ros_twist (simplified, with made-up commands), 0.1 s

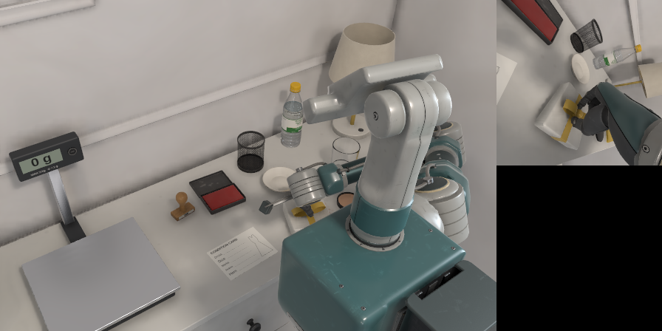R 421 -241 50, -13 -36 -93, 94 -35 1, 6, tips 15 34 124, 15 64 125, 7 45 62, -10 43 56, -22 42 51. Camera -224 409 965, 62 -44 -65, -56 -83 2

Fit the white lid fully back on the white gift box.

twist: {linear: {x: 0.000, y: 0.000, z: 0.000}, angular: {x: 0.00, y: 0.00, z: 0.00}}
gripper: {position: 0.009}
thumb: {thumb_x: -0.002, thumb_y: -0.020, thumb_z: -0.001}
index: {index_x: -0.001, index_y: 0.020, index_z: 0.000}
middle: {middle_x: 0.000, middle_y: 0.000, middle_z: 0.000}
ring: {ring_x: 0.000, ring_y: 0.000, ring_z: 0.000}
little: {little_x: 0.000, little_y: 0.000, little_z: 0.000}
